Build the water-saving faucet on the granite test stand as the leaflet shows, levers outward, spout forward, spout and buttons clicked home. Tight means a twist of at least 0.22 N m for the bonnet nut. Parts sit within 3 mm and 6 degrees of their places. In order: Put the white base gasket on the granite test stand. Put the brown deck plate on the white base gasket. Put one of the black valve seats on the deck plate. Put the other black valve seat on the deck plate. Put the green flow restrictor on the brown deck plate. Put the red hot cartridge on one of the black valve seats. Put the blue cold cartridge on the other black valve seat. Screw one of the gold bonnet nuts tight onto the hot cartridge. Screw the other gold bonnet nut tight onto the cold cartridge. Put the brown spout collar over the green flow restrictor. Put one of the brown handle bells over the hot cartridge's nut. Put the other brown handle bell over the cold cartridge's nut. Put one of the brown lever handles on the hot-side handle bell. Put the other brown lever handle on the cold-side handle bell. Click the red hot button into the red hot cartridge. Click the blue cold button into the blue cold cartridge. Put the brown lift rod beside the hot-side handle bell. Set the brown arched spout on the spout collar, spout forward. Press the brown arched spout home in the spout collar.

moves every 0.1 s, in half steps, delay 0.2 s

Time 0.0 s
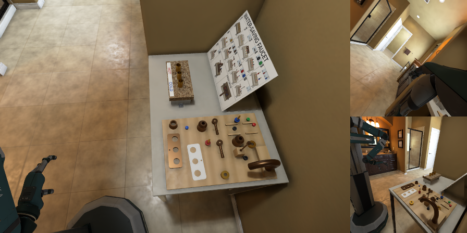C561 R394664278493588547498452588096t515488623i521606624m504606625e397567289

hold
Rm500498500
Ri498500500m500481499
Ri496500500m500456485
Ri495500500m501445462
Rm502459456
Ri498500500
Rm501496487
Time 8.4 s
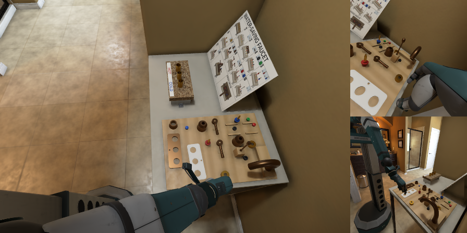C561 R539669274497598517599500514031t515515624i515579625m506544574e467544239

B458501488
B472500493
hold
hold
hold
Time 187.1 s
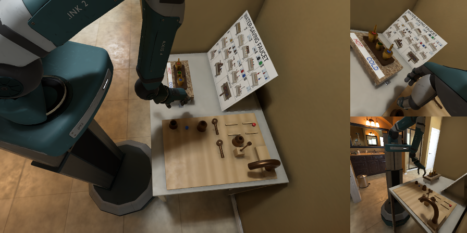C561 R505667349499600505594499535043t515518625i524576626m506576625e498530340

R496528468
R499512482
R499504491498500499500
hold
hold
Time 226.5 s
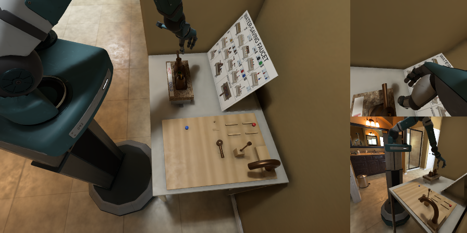C561 R519648419500600500567500574037t515521624i524573625m506573625e475518363

R539534397500520500500
R539534395500522500500
R539534395500522500500
R537536394500522500500
R537536394500522500500
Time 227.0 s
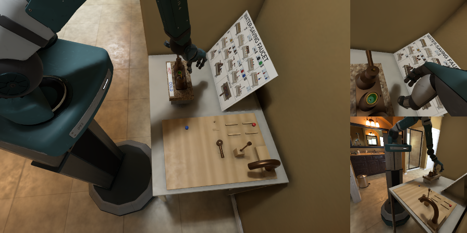C561 R529655394500600501579500561037t515521624i524573625m506573625e484520354

R537536394500524500500
R539534395500524500500
R537534394498524499500
R537532394498524499500
R537534394500524500500
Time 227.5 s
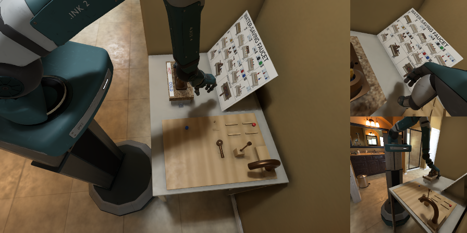C561 R539665365500600501591500541037t515521624i524573625m506573625e497527339

R537534394500524500500
R538534392498524499500
R537534394498524499500
R535534395500524500500
R531530405500522500500
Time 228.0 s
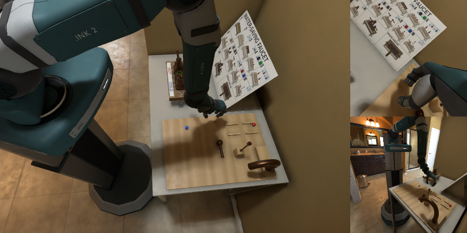C561 R547673342500600501597500523037t515521624i524573625m506573625e504534327

R527526418498518499500
R522520438498512499500
R514512456498508499500
R506506476
R502502490
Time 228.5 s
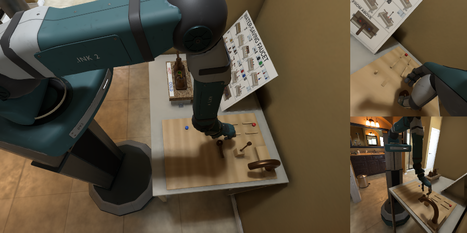C561 R555681320500600501600500506037t515521624i524573625m506573625e508542313

hold
hold
hold
R499514497500502500500t500502500i500498500m500499500
R500526496t500507499i500496499m500497499
R499530497t500502500i500498500m500499500
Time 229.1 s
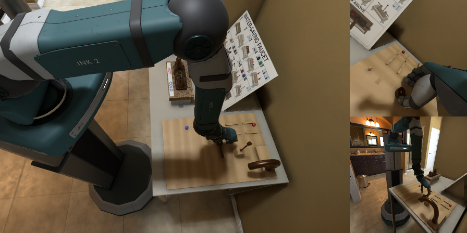C561 R556681317500600500600500504037t515521624i524573625m506573625e509543311

R498524499t500499500i500501500
R500514500
hold
hold
hold
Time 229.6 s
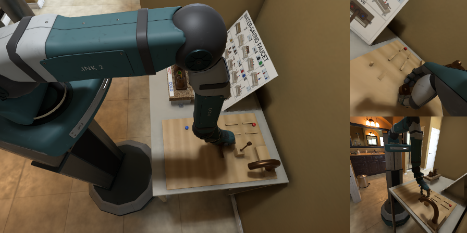C561 R556687317500600500600500504033t515523624i524571625m506571625e510548311

Rt500504500i500495500m500496500
hold
Ri500495500m500496500
Rt500503500i500495500m500496500
Ri500495500m500496500
Rt500503500i500495500m500496500
